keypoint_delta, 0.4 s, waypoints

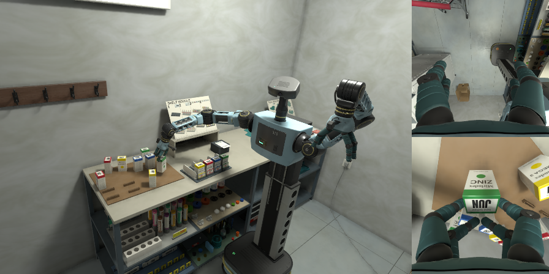R -261 826 1498, -29 95 11, -35 0 -94, 49, tips 18 -31 131, 19 34 131, -19 9 126, -19 -9 126. L 492 387 827, 0 100 0, -62 0 79, 112, tips 19 66 131, 19 -66 131, -19 -66 131, -19 66 131. Base. Camera 969, 3 40 91, 100 -6 0

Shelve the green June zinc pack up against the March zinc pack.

R516402516471500463520500484t500518496i500472493m500500500r500500500 L501500500 B500500500
